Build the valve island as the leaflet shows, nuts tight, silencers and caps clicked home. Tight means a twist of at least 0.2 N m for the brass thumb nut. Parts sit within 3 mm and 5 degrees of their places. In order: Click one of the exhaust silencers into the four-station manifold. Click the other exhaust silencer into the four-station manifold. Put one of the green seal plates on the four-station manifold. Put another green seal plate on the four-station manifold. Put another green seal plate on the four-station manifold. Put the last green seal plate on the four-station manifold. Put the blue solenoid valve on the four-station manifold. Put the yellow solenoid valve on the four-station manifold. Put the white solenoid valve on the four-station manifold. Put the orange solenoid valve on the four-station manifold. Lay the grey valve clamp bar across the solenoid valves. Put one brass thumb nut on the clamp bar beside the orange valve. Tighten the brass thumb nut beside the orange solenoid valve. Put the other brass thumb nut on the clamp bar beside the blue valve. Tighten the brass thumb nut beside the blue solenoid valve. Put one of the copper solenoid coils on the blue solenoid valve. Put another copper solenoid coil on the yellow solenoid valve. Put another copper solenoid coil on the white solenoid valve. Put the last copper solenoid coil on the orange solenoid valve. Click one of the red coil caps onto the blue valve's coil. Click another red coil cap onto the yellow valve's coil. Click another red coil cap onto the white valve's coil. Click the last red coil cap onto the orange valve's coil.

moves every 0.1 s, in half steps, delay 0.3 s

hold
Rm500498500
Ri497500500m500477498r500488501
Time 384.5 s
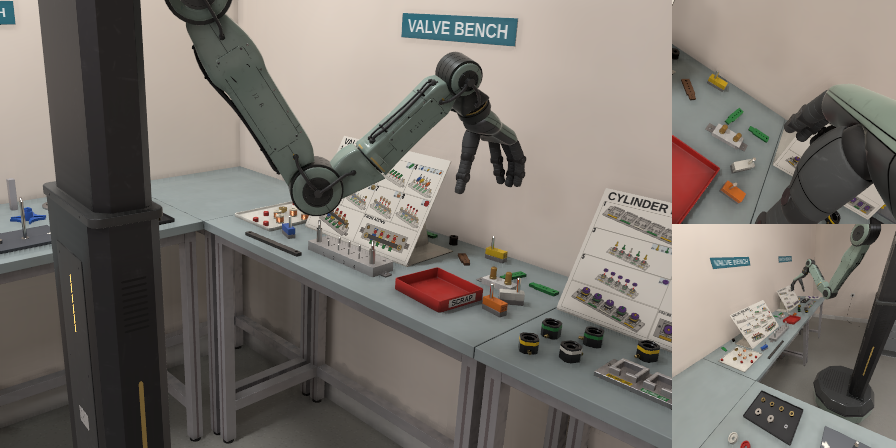C517 R578588600500600500579500561115t519487648i527625649m505626650r484626645e491584569

Ri495500500m501448482r500451492
Ri494500499m502437455r502431465
Ri495500499m502457451r503444438
Rm502483467r504476447
hold
Rm500499492
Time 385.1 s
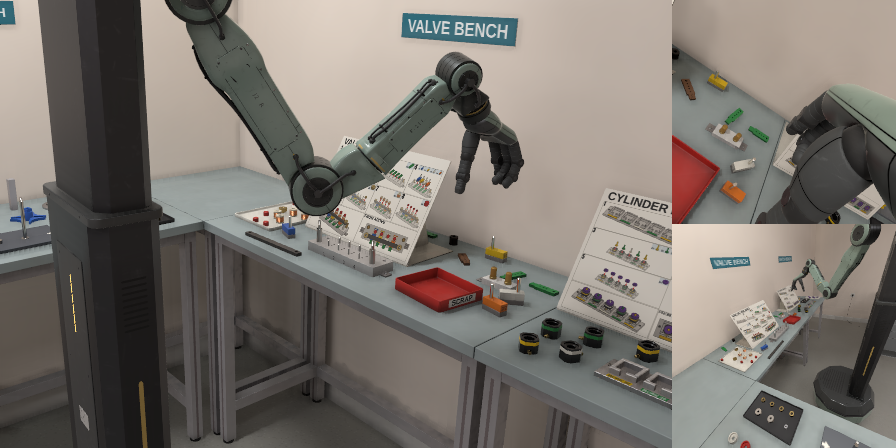C517 R578588600500600500579500561085t519487647i521622650m506561616r484560621e490584569

Ri500501500
R500494500t500503501i500498500
R500488500t500507501i500494500
R503490503t500510501i500492500
R508502510500502500500t500510500i500491500
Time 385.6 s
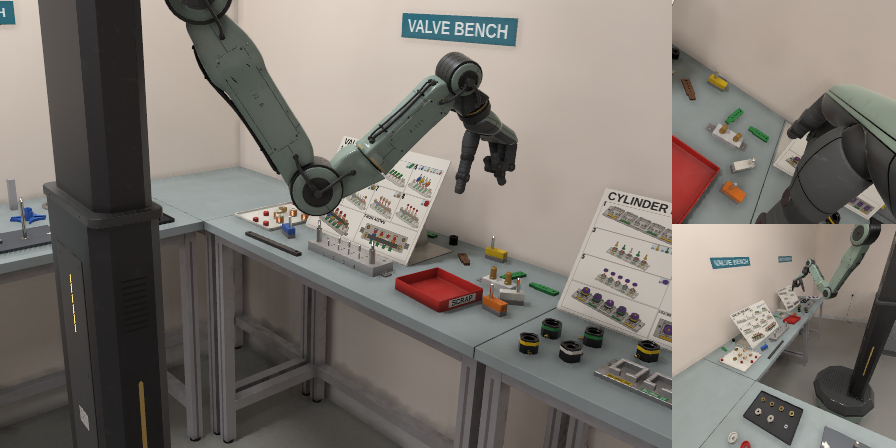C517 R578588600500600500579500561080t520487648i520620650m508553590r487549580e491584569

R516516517t500510500i500491500
R518526519500502500500t500510500i500490498
R518534519500504500500t500510500i500490492
R519538520t500510495i501490486
R519540522500504498500t500510488i502491484
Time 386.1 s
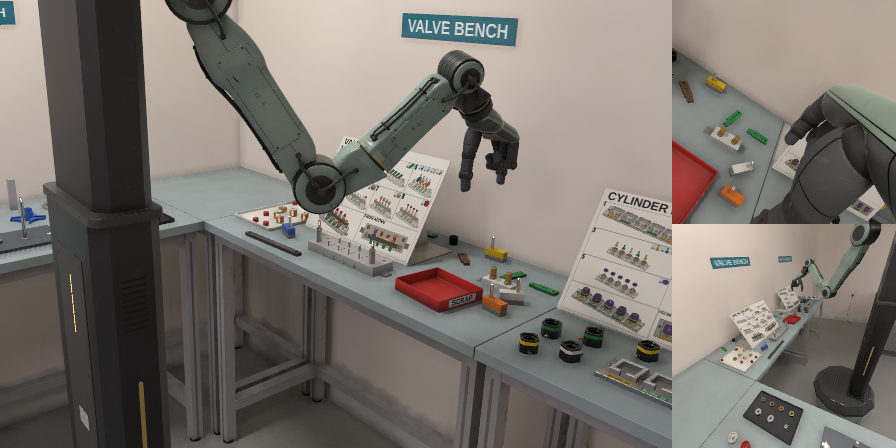C517 R580589603500600500579500561057t520502649i520605650m508553590r487549580e492583570

R519542522500504498500t501509484i502492489
R519542522500504498500t502507486i502491495
R521542522502504500500t501507492i501491499
R521544522502504500500t501509496i501495500
R521544522500504498500t500510499i500495500
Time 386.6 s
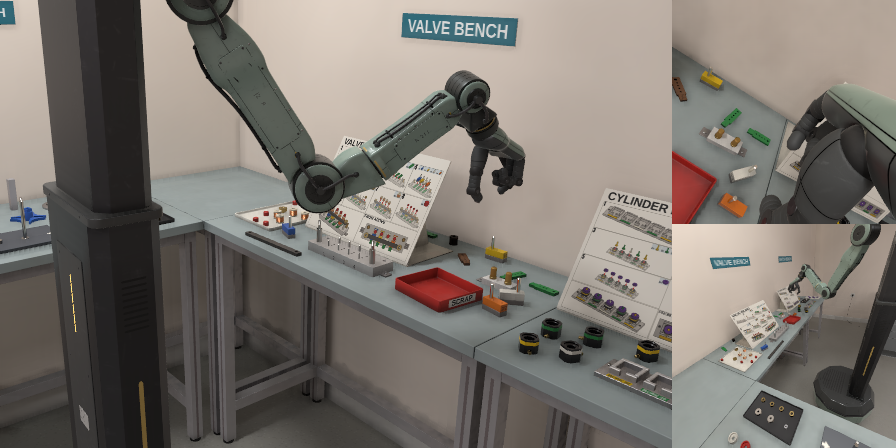C517 R586600609499600500582501558032t521520635i522588631m508553590r487549580e491584573

R519542522500504498500i500497500
R519542522500504498500t500502500
R521542522500504498500t500501500
R521542522502504498500t500502500
R521542522502504498500t500500499i500498499m500500499r500500499
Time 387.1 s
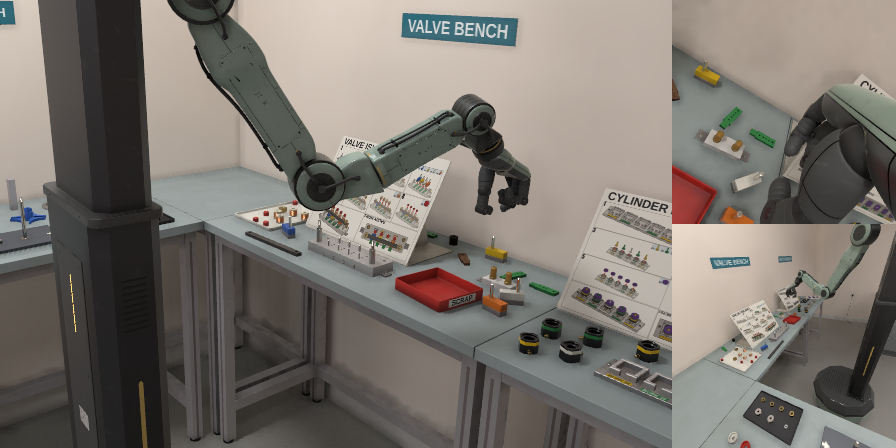C517 R592612615499600500584501555015t522532629i523579631m508552590r487549580e491583575

R519542520500504498500t501503498i501495498m500500497r500500497
R519542522500504498500t500501500i500500499m501500500r499500500
R519542522502504498500i500502501m500500501r500500501
R521542522502504500500m500500502
R521542522500504500500
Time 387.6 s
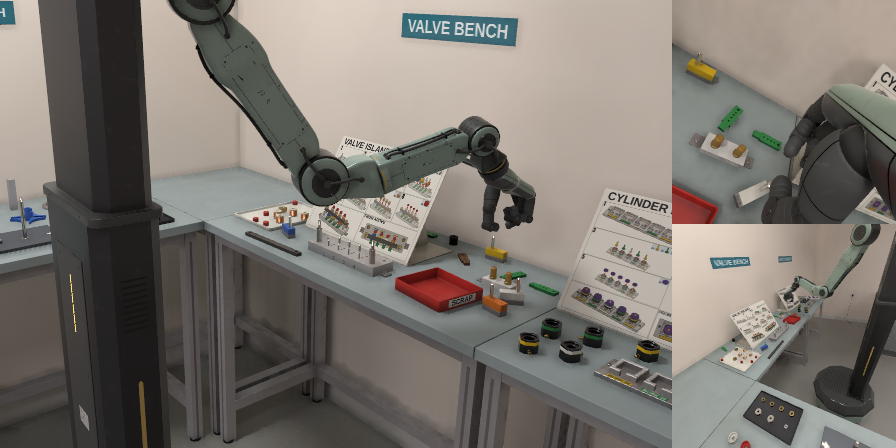C517 R597624621499600499586501552011t522534628i524576629m508552588r487549578e493581578

R521542522500504498500
R519542522502504498500
R519540520502504498500
R518536519500504498500
R516532517500504498500
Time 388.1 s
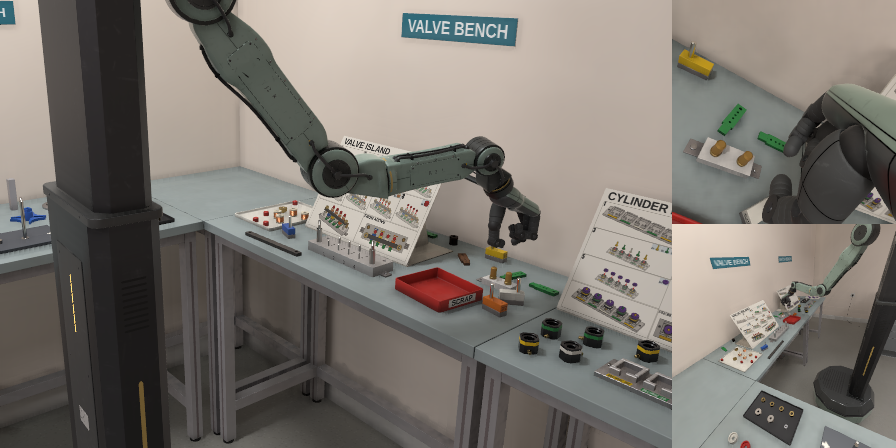C517 R603636627499600500587501549012t522534629i523579631m508552590r487549580e499577582

R514528515
R511524514500502498500
R510520510
R508512507502502500500
hold
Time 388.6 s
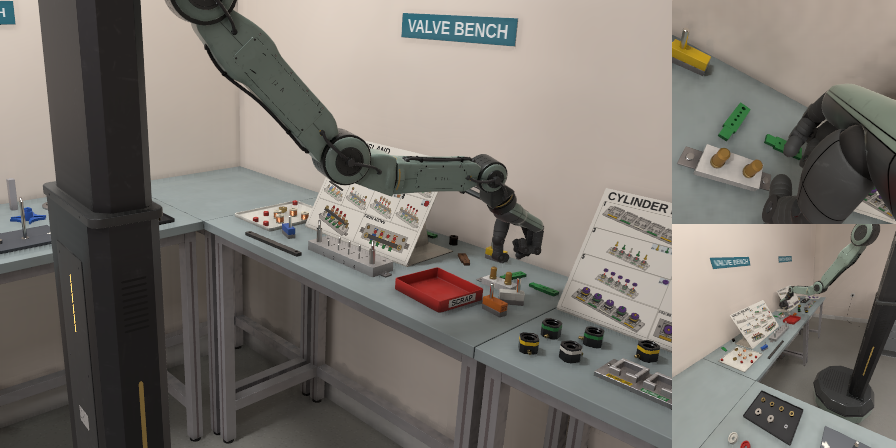C517 R608645632500600500589500546012t522534629i523579631m508552590r487549580e504571586

hold
hold
hold
R496518509
R493536516
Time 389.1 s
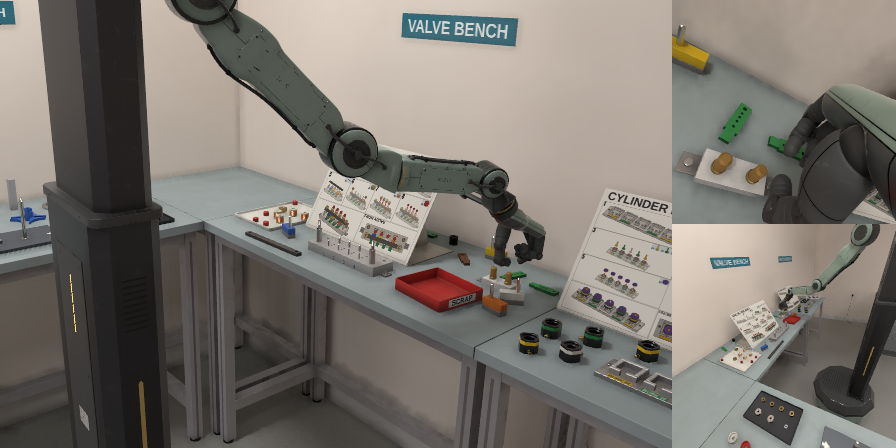C517 R609647633500600500589500545012t522534629i523579631m508552590r487549580e506570586

R495542513500500498500
R497538507
R498522502
hold
R500500500
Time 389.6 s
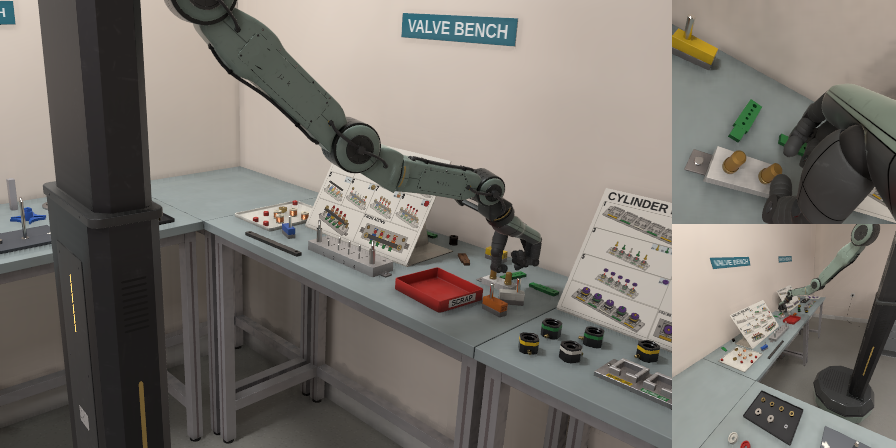C517 R608655636500600500589500545012t522534629i523579631m508552590r487549580e509566589

hold
hold
Rt500502500i500498500
Rt500505500i500495500
Ri500495500
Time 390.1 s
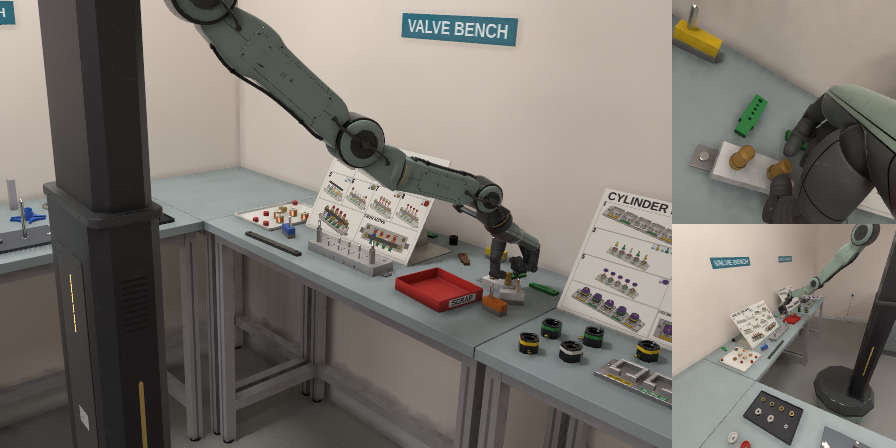C517 R608657636501600500589499545012t522534629i523579631m508552590r487549580e509565589

Ri500495500
Ri501495500
Rt500501500i501495500
Rt500502500i501494500
Rt500500499i500498499
